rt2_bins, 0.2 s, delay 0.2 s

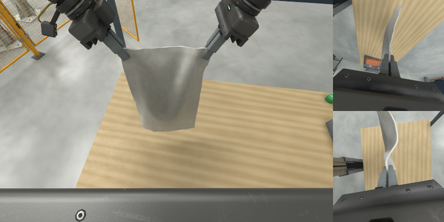R 462 -102 548, -1 42 -91, 100 0 -1, 3. L 460 106 548, 0 -48 -88, 100 1 0, 3. Base. Head 0 58. Camera 119 0 820, 53 0 -85, 0 -100 0

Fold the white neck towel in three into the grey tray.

0 127 126 128 128 128 128 255 128 130 128 128 128 128 255 128 128 128 128 128
